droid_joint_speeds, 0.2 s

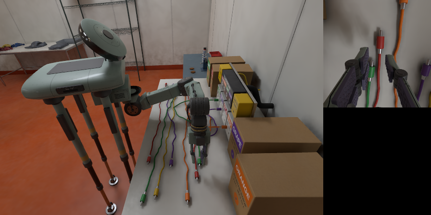R joints 8 108 75 92 -109 -91 -3, 489 -476 84, -4 -21 -98, -98 21 0, 28. Torso joints 542. Base. Camera 302 -917 682, 9 82 -56, 98 -16 -8

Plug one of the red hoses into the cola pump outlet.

[0.16, -0.04, 0.04, -0.08, 0.06, 0.01, 0.04, 0.77, 0.001, 0.000, 0.000, 0.00]
